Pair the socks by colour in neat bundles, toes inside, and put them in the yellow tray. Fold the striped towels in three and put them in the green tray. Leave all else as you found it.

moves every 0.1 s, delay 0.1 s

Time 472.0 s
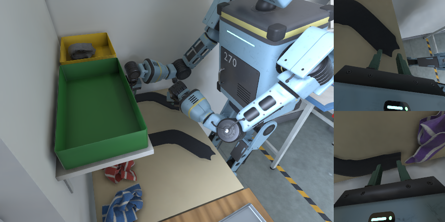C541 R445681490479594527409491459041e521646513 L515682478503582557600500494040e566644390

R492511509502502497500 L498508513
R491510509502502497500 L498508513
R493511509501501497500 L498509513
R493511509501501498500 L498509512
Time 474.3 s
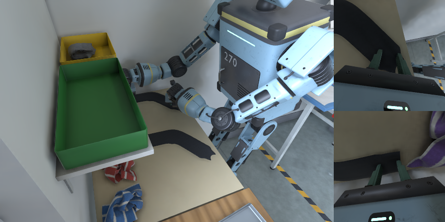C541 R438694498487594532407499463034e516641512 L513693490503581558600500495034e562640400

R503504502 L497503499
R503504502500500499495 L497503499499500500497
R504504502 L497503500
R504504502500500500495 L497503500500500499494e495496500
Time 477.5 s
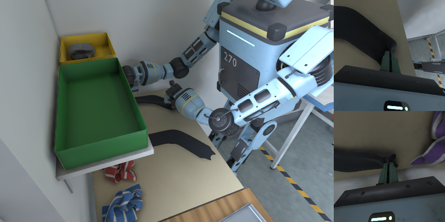C541 R443688496488594531407500463003e518644512 L513689483503582557600500494003e558637390

R505490488499500501500 L507491485
R507489486 L508490483
R509489484498500501500 L510489481e503498476
R510488482497500502500 L511489479e503498474
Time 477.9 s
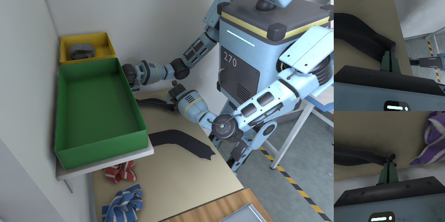C541 R446683490486595530407498463003e520645510 L517684475503582557600501494003e560637380

R511488480496500502500 L511488477
R512488478496500502500 L512488476
R512487477495500502500 L512487475
R512489476495500502500e506503493 L513489475
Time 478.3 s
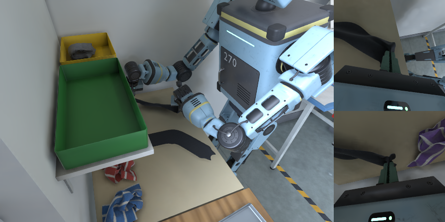C541 R452677480483596523407492463003e523647507 L522679465503582557600501494003e564636368

R513490475496500502500 L513489475
R512492475496500502500 L512490475
R512493475496500502500 L511491474
R511495476497499502500 L510493475
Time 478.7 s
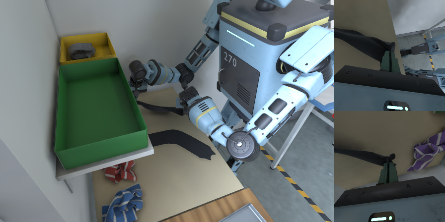C541 R457673469480597517408487463003e526649502 L527674453503582557600501494003e569635357

R510497476497499502500 L510495476e511493477
R510499476497500501500 L510497477
R509499476498500500500 L509498477
R510500474498500499500 L509498476
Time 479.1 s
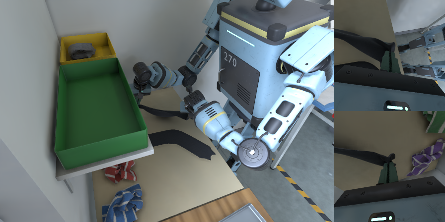C541 R462672459478597513408484463003e529649496 L532672443503582557600501494003e575632348

R510500473 L509498474500500499500
R511500473499500500500 L510499474
R511500473498499500500e503498487 L510499475
R511501473 L509498475
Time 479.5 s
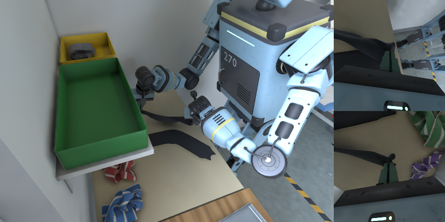C541 R467672447479597510408484463003e531648489 L536672432503582557600500494003e583630339

R510501473499500499500 L509498476
R510500474499500499500 L509500476
R509500475498500500500 L509500477
R509500477498500500500 L508499479
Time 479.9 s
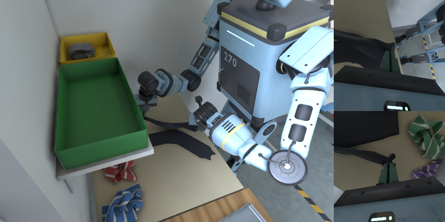C541 R472672435480598508408484464003e533647482 L540671421503582557600500494003e592626332

R508500480 L507499482
R506500482498499499500 L505500484
R506501484 L504500486
R504502487499500499500 L503502488e507493493
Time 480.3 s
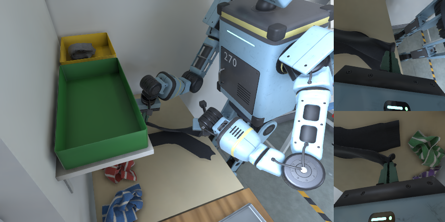C541 R475672427481598506408485463003e534645477 L543671413503582557600500494003e597623328

R503505488500500498500 L502505490
R501509489501500498500 L500509491
R499512490501500498500e495494495 L499513491
R498515490501500497500e490493498 L498515491
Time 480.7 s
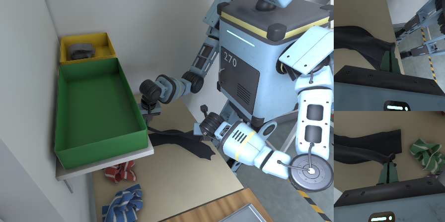C541 R476676422484598507408488463003e533643474 L544675409503582557600500494003e600622326

R497516491501500497500e488492499 L498515492
R497515492500500497500e492493497 L498515493
R498513493500500498500e495494495 L498514494
R499513494501500498500 L499513495
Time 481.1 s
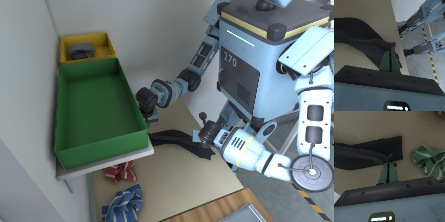C541 R475683418489599509407493463003e530639472 L543681406503582557600500494003e601623327

R499512495501500497500 L499512495
R499512495500500497500 L499511495
R500512496501500498500 L499511496
R500511496501500498500 L500511497
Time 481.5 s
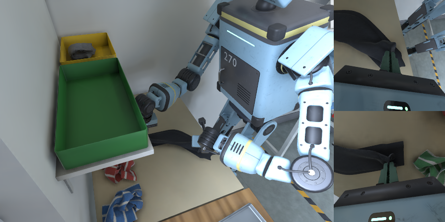C541 R474688416493599510407497463003e528636469 L542686404503582557600500494003e602625328

R500509496500500498500e494493497 L500510497
R500507497500500498500e493494500 L500507497
R499505499e494496500 L499504498
hold
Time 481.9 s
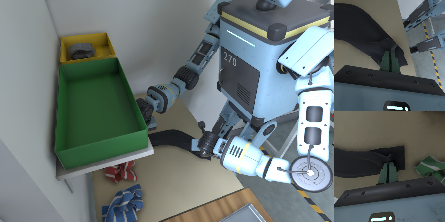C541 R474692415495599511407500463003e526634468 L542690403503582557600500494003e603625328

hold
L500500500
hold
R500500500501500499510 L500500500500500500510
R499501500501500499507 L501501500500500500507
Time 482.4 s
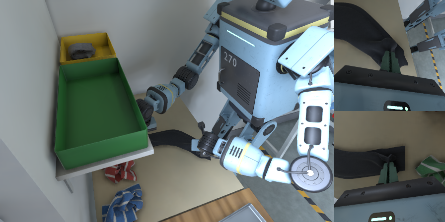C541 R474692415495599511407500463003e525633468 L542690403503582557600500494003e602625328

R498501499500500500513 L503501500500500500511
R497501498 L504501500
R496500498500500500513 L505501500500500500515
R495500498 L505501499
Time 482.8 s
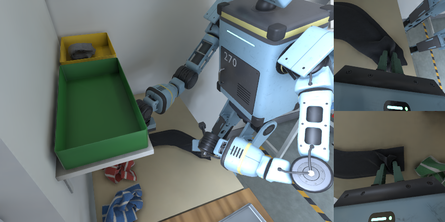C541 R473692415496599512407500463027e524632467 L544690403503582557600500494013e604625328

R495500498500500500508 L506500499500500500524
R495499498 L506499500
R495499499500500500509 L506499500500500500509
R496498499 L505498500
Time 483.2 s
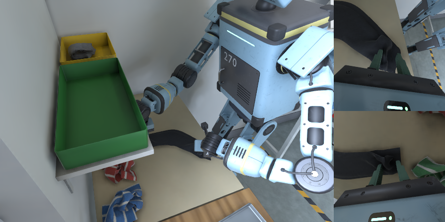C541 R471692414496599512407500463044e523629465 L546690403503582557600500494044e606625327

R497497499 L503498499
R499494500 L502496499499501500500
R501491503 L501494498497503500500
R501489505 L500491497495504501500
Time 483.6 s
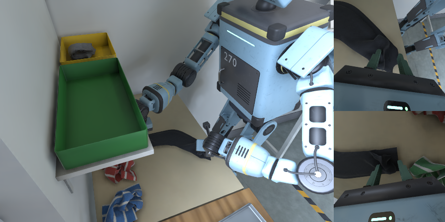C541 R470690414496599512407500463046e522629466 L548689402504583556600500493046e606624326

R501487506 L500490498494506501500
R501487507 L500491498493507501500
R501490508 L500495498492507501500
R499494510500500500500 L500498497492506502500
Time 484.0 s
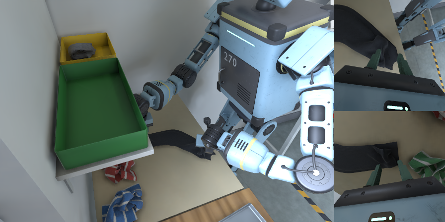C541 R471684416496599512407500463046e523632469 L547685401507588547599500484046e602622326

R497496513 L500500498493506503503
R496498517 L501501499492507503500
R494498520 L501501499492507503500
R492498524499500500500 L500500498491508504500
